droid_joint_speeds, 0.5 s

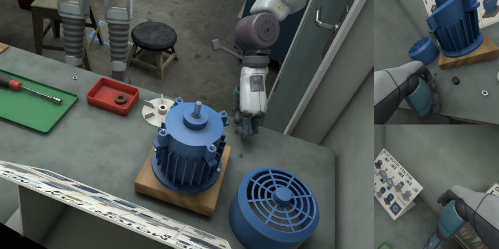R joints 84 37 -62 116 47 -97 64, 682 -70 364, 0 0 -100, 100 0 0, 119, tips 21 -14 152, 30 130 154, 6 130 155. L joints 94 83 -122 110 24 -35 81, 537 523 17, -1 0 -100, -98 -20 1, 4, tips 24 -41 133, 27 -76 135, 9 -54 93. Torso joints 539. Base. Camera 1102 328 621, -68 6 -73, -4 99 12

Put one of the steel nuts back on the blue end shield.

[0.00, 0.00, 0.00, 0.00, 0.00, 0.00, 0.00, 0.00, 0.000, 0.000, 0.000, 0.000, 0.000, 0.000, 0.000, 0.000, 0.000, -0.07, -0.05, 0.01, -0.06, -0.08, 0.06, 0.07, 0.97, 0.000, 0.000, 0.000, 0.000, 0.000, 0.000, 0.000, 0.000, 0.000, 0.000, 0.000, 0.000, 0.000]
